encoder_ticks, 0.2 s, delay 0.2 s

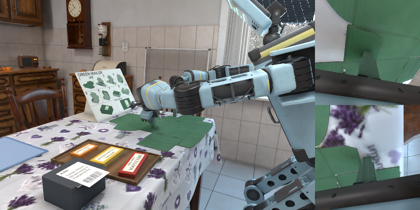R joints 106 31 -87 76 -101 83 -130, 596 -201 12, 0 -1 -100, -8 -100 1, 0. L joints 102 23 -81 65 -84 70 -148, 618 85 22, -2 -43 -90, -8 -90 43, 0. Torso joints 369. Base. Camera 201 1069 394, 36 -90 -24, -92 -38 3
3251,2398,1055,2913,901,2994,570,0,3210,2308,1129,2785,1088,2844,364,0,369,0,0,2048

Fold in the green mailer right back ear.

3257,2389,1055,2906,911,2991,577,0,3204,2303,1127,2775,1087,2841,358,0,369,0,0,2048
